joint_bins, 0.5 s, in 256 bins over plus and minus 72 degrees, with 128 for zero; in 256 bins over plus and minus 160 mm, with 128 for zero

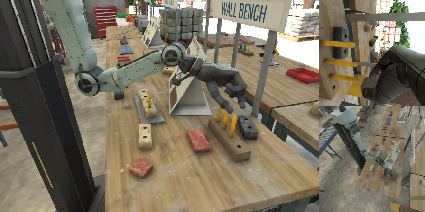R joints 4 1 114 -9 -52 -53, 656 -96 1026, 47 -64 -61, 84 54 7, 15, tips 20 32 149, 21 80 151, 8 52 89, -13 49 80. Torso joints 753. Base. Camera 512 -701 1359, -15 86 -49, 99 15 -4

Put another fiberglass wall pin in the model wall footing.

128 127 124 129 133 128 32 128 129 128 128 128 128 128 128 128 128 128 128 128 128 128 128
